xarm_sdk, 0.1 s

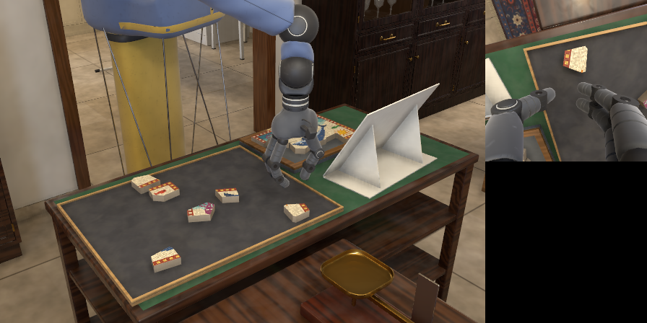R 867 -539 85, -1 1 -100, -57 -82 0, 37, tips 0 -31 177, 15 29 178, -15 30 178. Camera 1422 -1536 710, -51 73 -46, 82 57 -2
arm.set_servo_cartesian([867.3, -538.7, 85.2, -179.8, 0.5, -35.0])
arm.set_gripper_position(209)
arm.move_thumb(0.0, -30.6, 176.8)
arm.move_index(15.2, 29.0, 177.9)
arm.move_middle(-15.2, 29.6, 177.6)

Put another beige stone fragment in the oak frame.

arm.set_servo_cartesian([878.6, -562.2, 88.1, -180.0, 0.0, -35.1])
arm.set_gripper_position(211)
arm.move_thumb(0.0, -30.9, 176.9)
arm.move_index(15.2, 29.3, 178.0)
arm.move_middle(-15.2, 30.0, 177.7)
